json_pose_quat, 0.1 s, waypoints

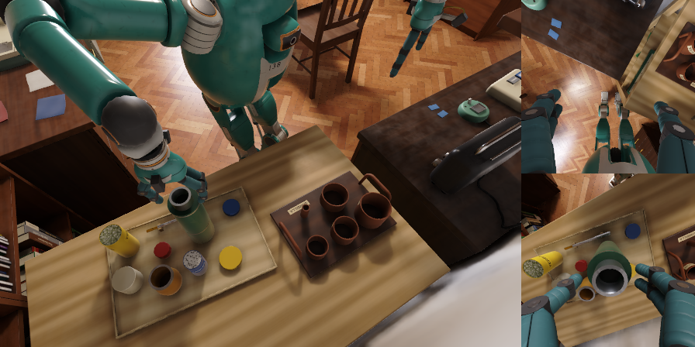R 270 -566 230, 0 1 -100, 71 70 1, 75, tips 0 -46 146, 12 46 147, -12 46 147. L 490 81 292, 0 -1 -100, 0 -100 1, 126, tips 0 75 145, 12 -74 147, -12 -74 147. Base. Camera 588 -661 742, -35 41 -84, 79 61 -3
{"right": {"position": [0.270, -0.566, 0.230], "rotation": [0.000, 0.387, 0.922, 0.005], "gripper": 0.075, "thumb": [0.000, -0.046, 0.146], "index": [0.012, 0.046, 0.147], "middle": [-0.012, 0.046, 0.147]}, "left": {"position": [0.490, 0.081, 0.292], "rotation": [0.003, 1.000, 0.001, 0.000], "gripper": 0.126, "thumb": [0.000, 0.075, 0.145], "index": [0.012, -0.074, 0.147], "middle": [-0.012, -0.074, 0.147]}, "base": [0.000, 0.000, 0.000]}

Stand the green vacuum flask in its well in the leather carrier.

{"right": {"position": [0.271, -0.565, 0.198], "rotation": [0.001, 0.386, 0.923, 0.005], "thumb": [0.000, -0.047, 0.146], "index": [0.012, 0.045, 0.147], "middle": [-0.012, 0.045, 0.147]}, "left": {"position": [0.491, 0.080, 0.293], "rotation": [0.001, 1.000, 0.001, 0.000]}}
